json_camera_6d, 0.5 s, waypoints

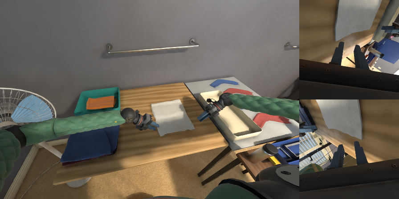R 350 135 776, -72 65 24, 62 45 64, 26. L 39 180 730, 77 43 47, 63 -63 -45, 26. Base. Camera 1494, 0 -73 -69
{"right": {"position": [0.350, 0.135, 0.776], "rotation": [-0.309, -0.611, 0.729, 0.625, 0.447, 0.640], "gripper": 0.026}, "left": {"position": [0.039, 0.180, 0.730], "rotation": [-0.101, -0.648, 0.755, 0.630, -0.629, -0.455], "gripper": 0.026}, "base": [0.000, 0.000, 0.000]}

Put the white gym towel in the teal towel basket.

{"right": {"position": [0.348, 0.127, 0.775], "rotation": [-0.363, -0.620, 0.696, 0.630, 0.387, 0.673], "gripper": 0.066}, "left": {"position": [0.038, 0.170, 0.730], "rotation": [-0.039, -0.670, 0.741, 0.660, -0.574, -0.485], "gripper": 0.066}, "base": [0.000, 0.000, 0.000]}
